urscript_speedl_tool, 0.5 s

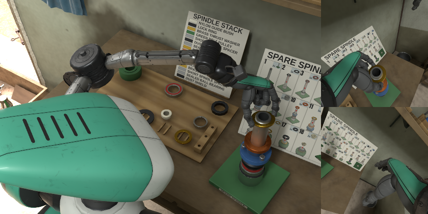R 430 645 445, 1 100 2, 59 -2 81, 96, tips 15 -12 123, 21 106 124, 4 106 125, -13 107 122, -28 104 102. L 223 751 633, 22 88 -42, -90 2 -43, 36, tips 16 -12 125, 15 -80 125, 6 -45 63, -10 -43 56, -22 -42 50. Base. Camera 1050, -4 74 67, 100 5 0

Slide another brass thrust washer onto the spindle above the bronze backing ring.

speedl(in_tool([0.000, 0.000, 0.000, 0.00, 0.00, 0.00]), a=5) # right
rq_move(0) # right
set_thumb([0.000, 0.000, 0.000]) # right
set_index([0.000, 0.000, 0.000]) # right
set_middle([0.000, 0.000, 0.000]) # right
set_ring([0.000, 0.000, 0.000]) # right
set_little([0.000, 0.000, 0.000]) # right
speedl(in_tool([-0.036, 0.000, 0.061, 0.01, 0.23, -0.02]), a=5) # left
rq_move(200) # left
set_thumb([0.000, 0.000, 0.000]) # left
set_index([0.000, 0.000, 0.000]) # left
set_middle([0.000, 0.000, 0.000]) # left
set_ring([0.000, 0.000, 0.000]) # left
set_little([0.000, 0.000, 0.000]) # left
set_base([0.000, 0.000, 0.000])
